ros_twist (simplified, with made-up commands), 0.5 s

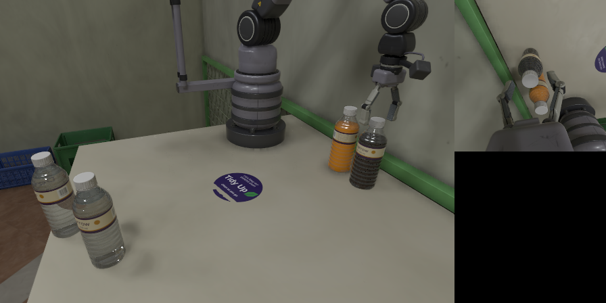R 359 139 926, 0 0 -100, 0 -100 0, 62. Camera 796 -336 1142, -85 25 -47, 29 96 -2

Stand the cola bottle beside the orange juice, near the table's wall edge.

twist: {linear: {x: -0.049, y: -0.002, z: 0.145}, angular: {x: 0.00, y: 0.00, z: 0.00}}
gripper: {position: 0.062}
